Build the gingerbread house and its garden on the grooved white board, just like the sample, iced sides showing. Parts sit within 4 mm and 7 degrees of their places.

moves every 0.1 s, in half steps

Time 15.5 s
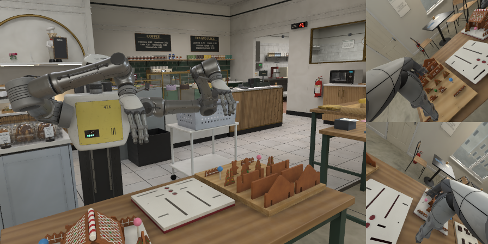C511 R459555477500600500540500408104t509490633i525612635m507613635r489613631e364516478 L541548558500600500460500592104t509510633i525388635m507387635r489387631e532553650

R497498501 L497498501
R497496501 L497494501
R497488501e504492500 L497488501e500488500
R496478503e503482499 L496478503e500480500
R496468503e502472501 L496468503e500470500
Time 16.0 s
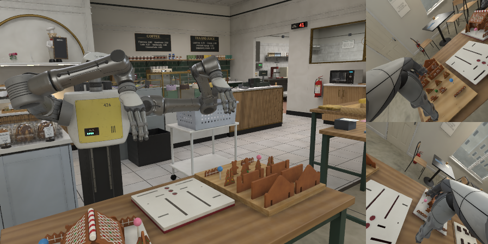C511 R459552477500600500540500408104t509490633i525612635m507613635r489613631e365513478 L541545558500600500460500592104t509510633i525388635m507387635r489387631e532550650

R496462503e504466502 L495460502e501462498
R496452500e504458502 L497450501e501454498
R497446501e504454502 L497446501e501448498
R497448501e504456502 L496450503e501452498
R497454501e504460502 L496454503e501456498
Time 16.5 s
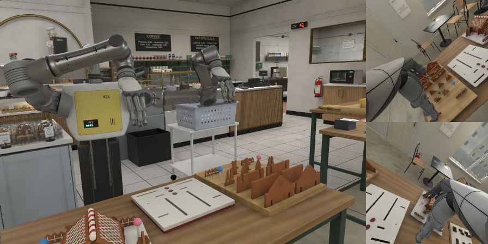C511 R459539477500600500540500408104t509490633i525612635m507613635r489613631e365502478 L541533558500600500460500592104t509510633i525388635m507387635r489387631e532539650

R497462501e503464499 L497460501e500462500
R497458501e503460499 L497456501e500456500
R496454503e504456500 L497452501e500454500
R495452502e502456501 L496452503e500454500
R495456502e502460501 L495456502e500458500
